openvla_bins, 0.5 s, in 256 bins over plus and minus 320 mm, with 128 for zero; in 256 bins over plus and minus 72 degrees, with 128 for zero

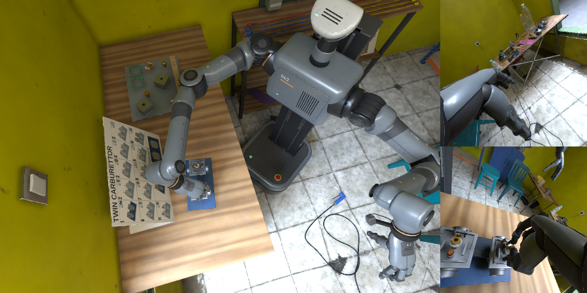R -88 174 956, 3 39 92, 95 29 -15, 0, tips 18 34 108, 25 57 109, 6 44 75, -13 40 67. L 487 332 740, 3 39 92, -16 -91 39, 96, tips 17 13 122, 29 -106 123, 6 -107 125, -18 -107 121. Base. Camera 1064, -3 -39 -92

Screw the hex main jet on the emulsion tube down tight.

127 128 128 130 156 195 0 128 129 127 128 127 127 128 128 127 128 128 127 128 128 128 128 128 128 255 128 128 128 128 128 128 128 128 128 128 128 128 128 128 128
